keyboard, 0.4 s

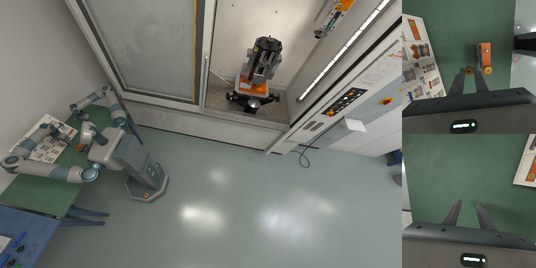R -1158 1383 943, 0 100 0, -98 0 20, 46. L -1197 1301 658, 0 100 -1, 98 0 -19, 26. Base. Camera 1460, 5 85 52, 100 -5 0

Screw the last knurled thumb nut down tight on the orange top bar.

L> w1 x12
